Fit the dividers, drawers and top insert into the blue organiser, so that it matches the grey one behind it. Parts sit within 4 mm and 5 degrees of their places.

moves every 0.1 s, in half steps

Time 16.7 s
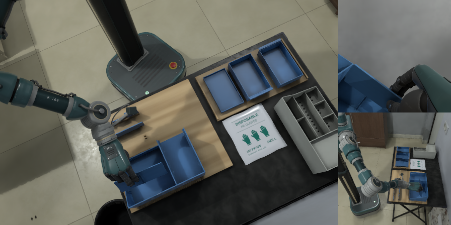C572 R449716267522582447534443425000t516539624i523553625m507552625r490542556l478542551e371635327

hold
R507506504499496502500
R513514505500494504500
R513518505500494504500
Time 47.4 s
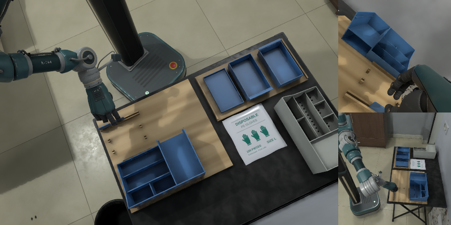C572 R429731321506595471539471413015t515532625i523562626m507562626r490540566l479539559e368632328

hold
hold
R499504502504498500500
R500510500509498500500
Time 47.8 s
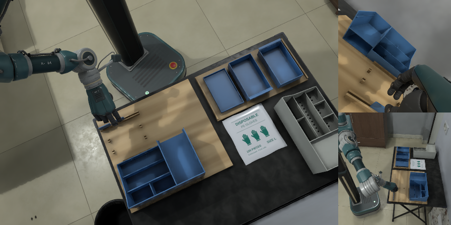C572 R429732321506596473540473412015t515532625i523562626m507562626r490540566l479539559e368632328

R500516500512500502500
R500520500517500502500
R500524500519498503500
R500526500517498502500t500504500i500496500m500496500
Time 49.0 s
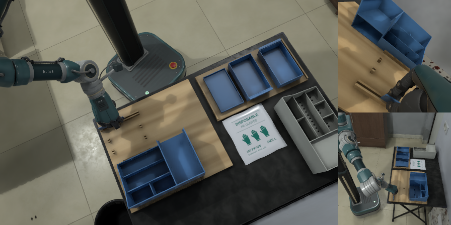C572 R429741321504599489541488409000t515538624i523551626m506553625r490540564l479539558e369632327

Rr500500497l501500497
Rr500500497l501501498
R499496502t501512496i499494497l501501498
R501480503r500500497l500500498
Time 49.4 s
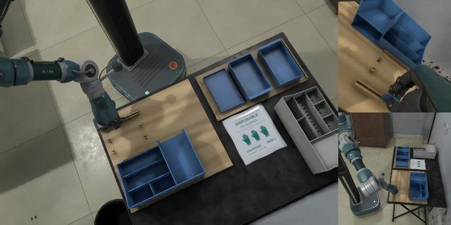C572 R429740321504599489541488409000t515540624i524554625m506554625r490540561l479540555e369632328

R502466501500502500500l500500498
R504464500503510499500r500501497l500500498
R506468497505520498500
R510466494508532498500r500501498l500501498
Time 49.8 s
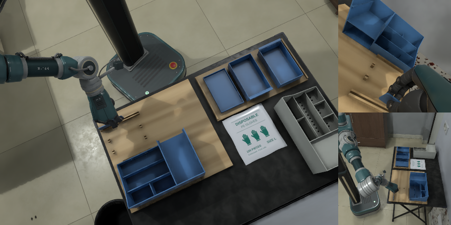C572 R430734320504599491533490406000t515540624i524553625m506554625r490540558l479540553e366629328

R514462491509540496500
R516464488510544494500
R519466481512546495500r500502499l500501499e518490487
R523474474514548496500e525494484
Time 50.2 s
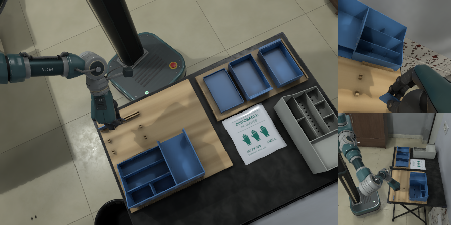C572 R434725316507600498497498400000t515540624i524553625m506554625r490542556l478542551e368627327

R527482467511548497500
R527494458511548497500
R530500453512548495500
R532502449512548495500
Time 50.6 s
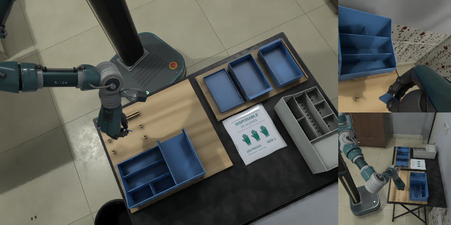C572 R440724307511599504461508408000t515540624i524553625m506554625r490543556l478542551e376629323

R532502449512548495500
R532502449512548495500
R531502451512548495500e550504484
R532502449512548495500e551504485
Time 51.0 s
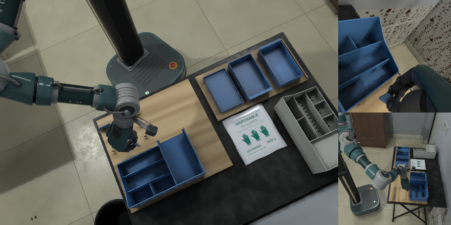C572 R448725295517598509432518429000t515540624i524553625m506554625r490543556l478542551e386631320

R532502449511548497500
R528502456511544497500
R524502463509538496500
R517500473506528497500
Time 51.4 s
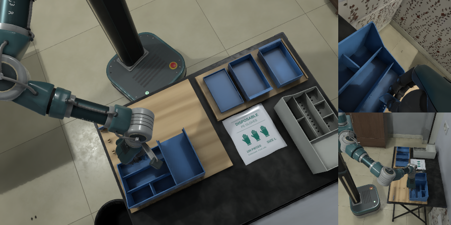C572 R454726285523597510414525456000t515540624i524553625m506554625r490543556l478542551e396633318

R511500483504518497500
R506498494
R500498500500502500500
hold
hold
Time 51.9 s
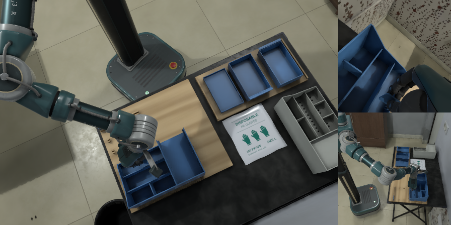C572 R455726284525596510412527461000t515540624i524553625m506554625r490543556l478542551e398634318

R502504501502500501500
R504510502506498501500
R504514502509498500500i498493497r499501500
R502514501507498499500
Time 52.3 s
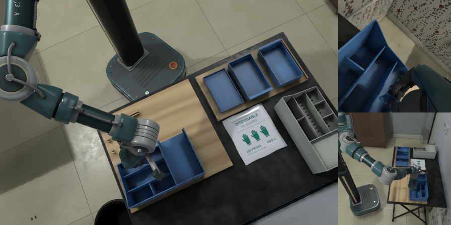C572 R455729284524596515412528461000t515540624i524553625m506554625r490543556l478542551e400635318

R502516501
R501516503502500501500
R501514503
R499510502
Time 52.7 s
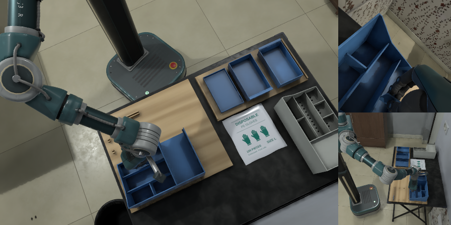C572 R455732283524596517412529461000t515540624i524553625m506554625r490543556l478542551e402637318

hold
hold
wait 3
R499502502499498497500
R499504502
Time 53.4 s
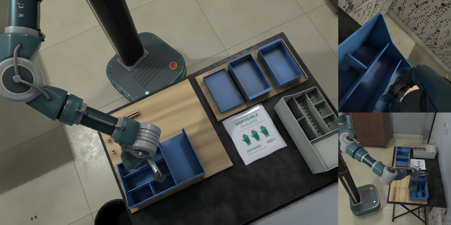C572 R455733283524596517412529461000t515540624i524553625m506554625r490543556l478542551e402638318

R499504502
R501504503499500502500
R503502504494500511500
R503500504489500524500
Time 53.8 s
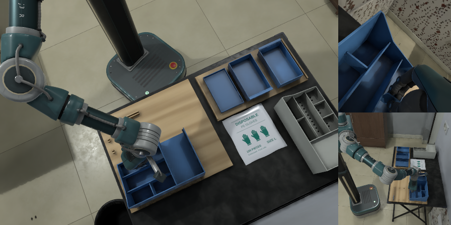C572 R455734283522596515412526460000t515540624i524553625m506553625r490543556l478542551e404639318

R506498506488500530500
R506498506486500531500
R506498506487500529500
R508500507488500526500e555508507
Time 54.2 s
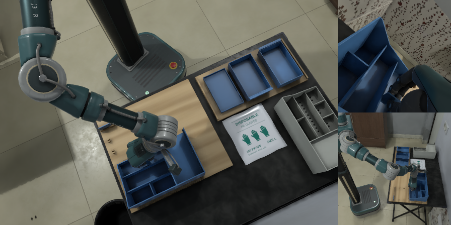C572 R456734284500600506409503459000t515540624i524553625m506554625r490543556l478542551e415641319

R508500507491500518500
R506500506494500511500
R504504505497500505500
R504506505
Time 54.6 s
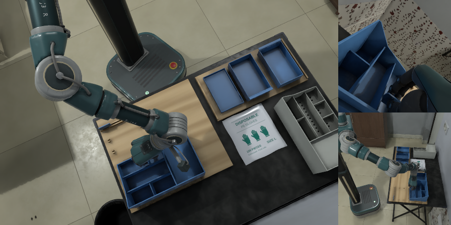C572 R457735284491600502409492459000t515540624i524553625m506554625r490543556l478542551e421642320

hold
hold
hold
hold
R499508502501500503500
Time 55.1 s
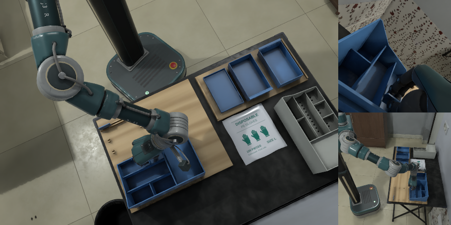C572 R457735284491600502409492459000t515540624i524553625m506554625r490543556l478542551e422643320

R499518502
R501522503501500503500
R500520504501500503500
R500512504
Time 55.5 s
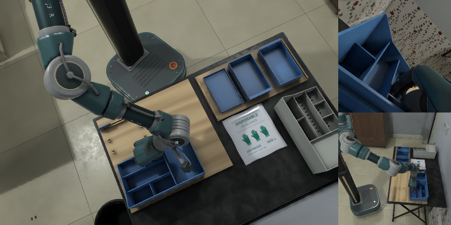C572 R457740284488599503409490459000t515540624i524553625m506554625r490543556l478542551e425646322

hold
hold
R499498502t502509497i498495498m500496498
R499496502t501503499i499498499m500499499
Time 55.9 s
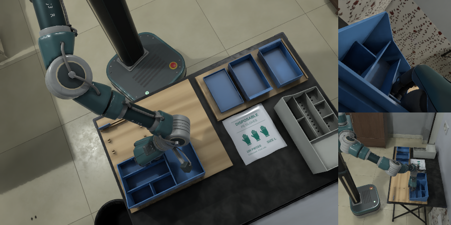C572 R457740285488599503409490459000t515540624i524553625m506554625r490543556l478542551e425646322

Rt500499500i500501500m500501500
R501494503t500499500i501501500m500501500
Rt500498500i500502500m500502500
Rt500498500i500502500m500502500
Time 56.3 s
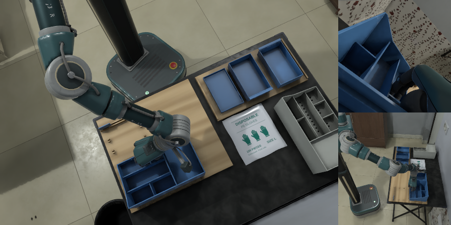C572 R457739285488599503409490459002t515538624i524555625m506555625r490543556l478542551e425646322

Rt500494500i500506500m500506500r500499501l500499501
Rt500495500r500500503
Rr500499504l501498505
R499496502i500502500r501497505l501499504
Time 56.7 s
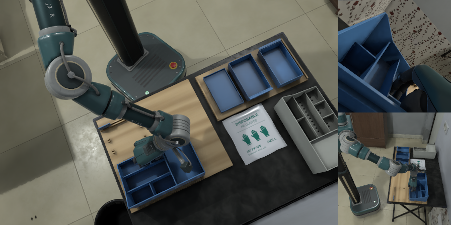C572 R457739285488599503409490459013t515533624i524560625m506561625r490543558l478541552e425646322

R499482502t500499500m500501500r500498506l501499506
R498466504
R493452510496494500500l500499504
R485448515493484501500r500500502l500500502
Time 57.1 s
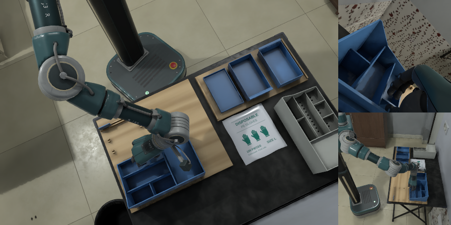C572 R457733285488599501410490458015t515532624i524562625m506562625r490541565l479539559e421642320

R478462520489476499500
R473484524486470497500e451474490
R469496529484464496500
R465498531483460498500
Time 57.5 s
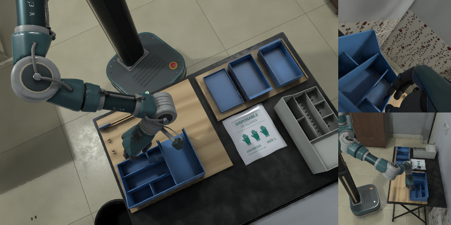C572 R451728289491599489421486440015t515532624i524562625m506562625r490540566l478539560e410636317

R461498534483458498500
R461498534483458498500
R460500535485456499500
R458502536486456501500e434502512
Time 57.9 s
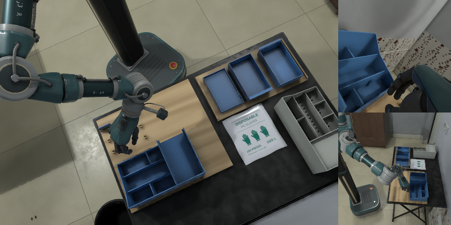C572 R443728295498597475444478420015t515532624i524562625m506562625r490540566l478539560e397634318

R458502536489456503500e426508519
R457502534492454507500e428500520
R456502535493454508500e434494521
R458504536495454509500e435492524
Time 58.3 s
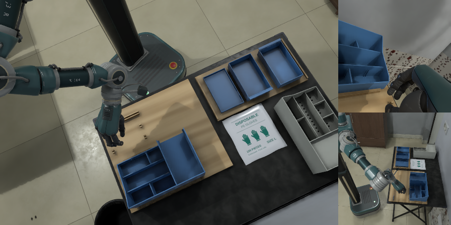C572 R434729302503595469475471408015t515532624i524562625m506562625r490540566l478539560e382635322

R458504536498456512500e438486523
R458504536497456514500e439484524
R459506535499456515500e441480525
R457506534500456516500
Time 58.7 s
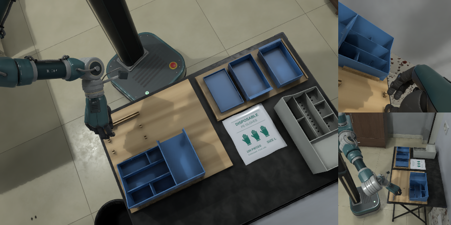C572 R425730310503595469510468406015t515532624i524562625m506562625r490540566l478539560e369632327

R461504531500462513500
R468504526501468512500
R478502520501476510500
R486500513501484507500
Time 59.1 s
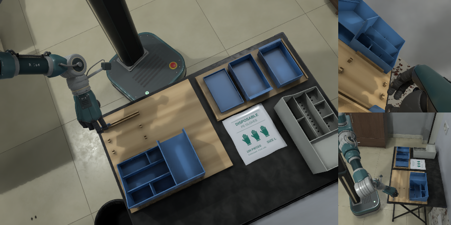C572 R417731315502595470536471411015t515532624i524562625m506562625r490540566l478539560e362627331

R493500508
hold
hold
R500504500503500499500
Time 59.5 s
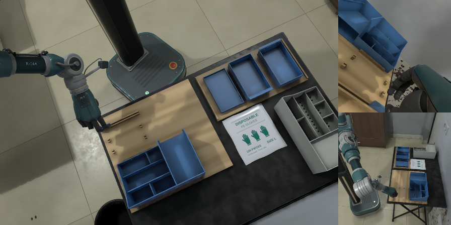C572 R417731316501595470540472413015t515532624i524562625m506562625r490540566l478539560e361626331

R500510500508500498500
R501516498515498497500
R501520498517498498500
R501522498517498498500
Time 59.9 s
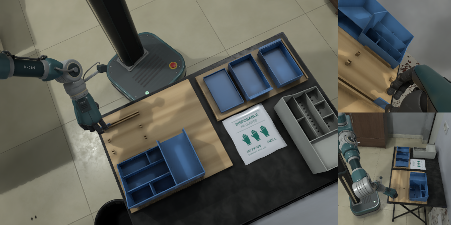C572 R416735316503598481540481410015t515532624i524562625m506562625r490540566l478539560e360625332

R501524498517498498500t500502500i500498500m500498500
R501524498513500498500t500504500i500496500m500495500
R500522500507500499500t500504500i500496500
R501514503t500504500i500495500m500495500
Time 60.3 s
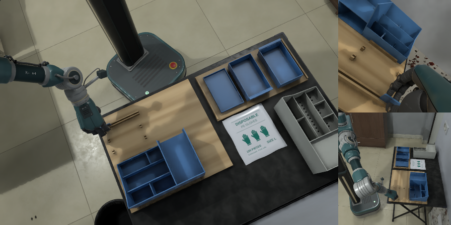C572 R416740315504599489540488409007t515536624i524558625m506557625r490540566l478539560e361626331

Rt500504500i500495500m500495500
Rt500504500i500495500m500495500
Rt500504500i500495500m500495500
Rt500502499i499499499m500499499
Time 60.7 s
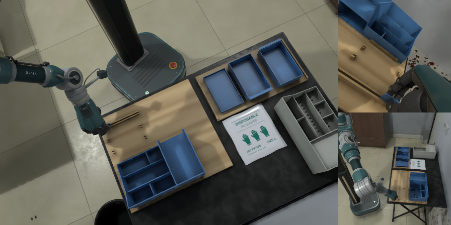C572 R417740315504599489540488409000t515538625i525553626m506553626r490540566l478539560e362627331

Rt501507497i499498498m500498498r500500499l501500499
Rt501512496i498496498m500496497r500500497l501500497
Rt501512495m500495497
R501496503t501511496i499494498r500500497l501500497
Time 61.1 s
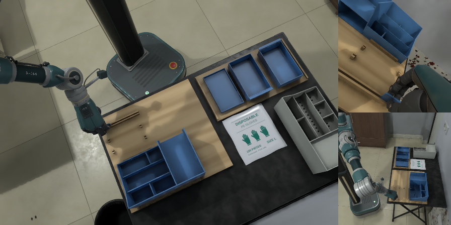C572 R417741315504599489540488409000t515540624i523553625m507553625r490540563l479539557e362627331

R501482503i499494498m499494497r500500497l501500498
R502466501500502500500l500500498
R503464499503510499500r500500497l500500498
R505468498506520497500
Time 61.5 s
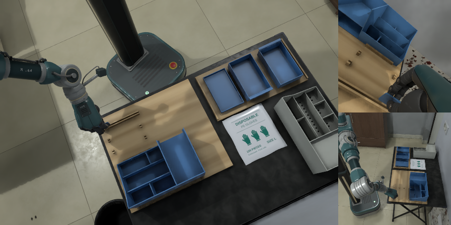C572 R417734315504599490536489407000t515540624i524553625m506553625r490540560l479539554e359623333

R510466494506530497500r500501497l500501498
R515462490509538496500
R517464486512544495500
R519468481512548495500r500501498l500501498
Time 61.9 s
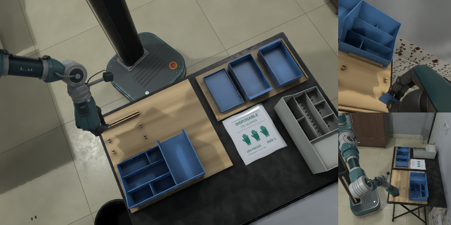C572 R420728313506600495511494401000t515540624i524553625m506553625r490541558l479540553e358621333

R523474474511548497500
R527482467514548496500
R529492459514548496500r499501499l500501499
R532500454512548495500
